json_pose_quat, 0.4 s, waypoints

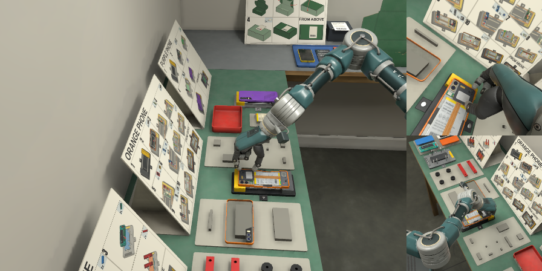R 563 -70 51, -1 4 -100, 97 25 0, 18, tips 15 24 124, 15 70 125, 7 44 72, -10 40 62, -21 40 57. Base. Camera 379 825 833, 27 -76 -59, -94 -33 -2
{"arm": {"position": [0.563, -0.070, 0.051], "rotation": [0.018, -0.614, -0.789, -0.012], "gripper": 0.018, "thumb": [0.015, 0.024, 0.124], "index": [0.015, 0.070, 0.125], "middle": [0.007, 0.044, 0.072], "ring": [-0.010, 0.040, 0.062], "little": [-0.021, 0.040, 0.057]}, "base": [0.000, 0.000, 0.000]}

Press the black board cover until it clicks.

{"arm": {"position": [0.564, -0.073, 0.053], "rotation": [0.017, -0.613, -0.790, -0.011], "gripper": 0.019, "thumb": [0.015, 0.023, 0.124], "middle": [0.007, 0.043, 0.074], "ring": [-0.010, 0.040, 0.066], "little": [-0.021, 0.040, 0.059]}}
